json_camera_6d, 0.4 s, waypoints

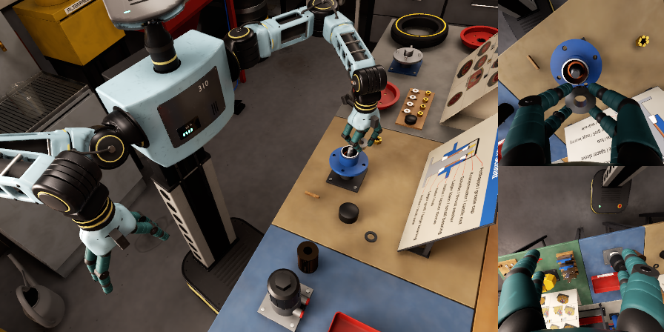R -221 166 639, 13 65 75, 66 -62 42, 112, tips 19 -66 131, 19 66 131, -19 66 131, -19 -66 131. L 336 -73 1029, 14 66 74, 87 -44 23, 20, tips 19 17 131, 19 -19 131, -19 -20 131, -19 19 131. Base. Camera 951, -13 -65 -75
{"right": {"position": [-0.221, 0.166, 0.639], "rotation": [-0.740, -0.440, 0.509, 0.660, -0.621, 0.422], "gripper": 0.112, "thumb": [0.019, -0.066, 0.131], "index": [0.019, 0.066, 0.131], "middle": [-0.019, 0.066, 0.131], "ring": [-0.019, -0.066, 0.131]}, "left": {"position": [0.336, -0.073, 1.029], "rotation": [-0.475, -0.610, 0.634, 0.868, -0.442, 0.226], "gripper": 0.020, "thumb": [0.019, 0.017, 0.131], "index": [0.019, -0.019, 0.131], "middle": [-0.019, -0.020, 0.131], "ring": [-0.019, 0.019, 0.131]}, "base": [0.000, 0.000, 0.000]}

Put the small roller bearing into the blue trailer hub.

{"right": {"position": [-0.221, 0.166, 0.639], "rotation": [-0.739, -0.440, 0.509, 0.661, -0.621, 0.422], "gripper": 0.112, "thumb": [0.019, -0.066, 0.131], "index": [0.019, 0.066, 0.131], "middle": [-0.019, 0.066, 0.131], "ring": [-0.019, -0.066, 0.131]}, "left": {"position": [0.316, -0.075, 1.054], "rotation": [-0.477, -0.619, 0.624, 0.869, -0.436, 0.232], "gripper": 0.006, "thumb": [0.019, 0.005, 0.126], "index": [0.019, -0.001, 0.124], "middle": [-0.019, -0.002, 0.124], "ring": [-0.019, 0.001, 0.123]}, "base": [0.000, 0.000, 0.000]}
